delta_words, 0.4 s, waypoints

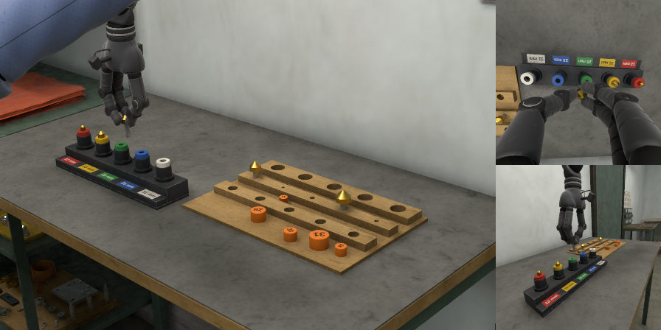R -289 597 1691, -4 100 5, -71 -7 70, 5, tips 0 -12 175, 15 14 177, -15 16 177. Camera 751, -2 39 92, 100 4 0

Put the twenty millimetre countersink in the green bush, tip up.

R left 20 down 7 away 9 tipaway 0 close 5t500518491i500487495m500483493
